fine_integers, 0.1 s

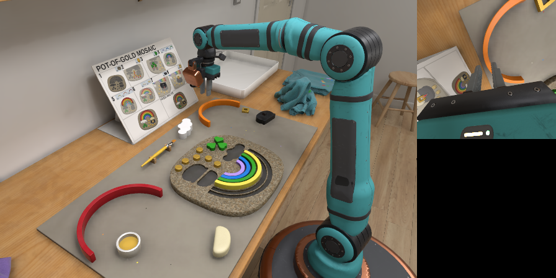R 751 25 91, -1 0 -100, -98 -19 1, 22. Camera -124 783 645, 61 -55 -57, -65 -76 2
75058,2542,9117,24273,-19931,-116,2196

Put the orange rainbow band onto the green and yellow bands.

75048,2531,8295,24258,-19940,-114,2196
